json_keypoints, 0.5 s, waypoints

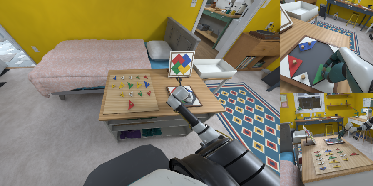R 383 -532 58, 39 -13 -91, -32 -95 0, 2, tips 15 34 125, 16 58 126, 6 44 72, -10 41 63, -21 40 57. Base. Camera 99 -36 636, 59 -27 -76, -39 -92 2
{"arm": {"points": [336.7, -516.3, 167.5, 386.4, -521.7, 57.9, 379.5, -542.4, 57.9], "thumb": [14.8, 34.0, 124.6], "index": [15.7, 57.9, 125.9], "middle": [6.0, 43.7, 71.8], "ring": [-9.8, 40.7, 63.4], "little": [-21.0, 39.8, 57.5]}, "base": [0.0, 0.0, 0.000]}

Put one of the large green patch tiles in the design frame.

{"arm": {"points": [339.3, -516.6, 148.2, 388.9, -523.2, 38.6, 382.0, -542.0, 38.5], "thumb": [15.0, 36.5, 123.9], "index": [15.7, 55.0, 125.7], "middle": [6.0, 43.4, 72.3], "ring": [-9.9, 40.7, 64.0], "little": [-20.7, 39.9, 57.4]}, "base": [0.1, 0.0, 0.000]}
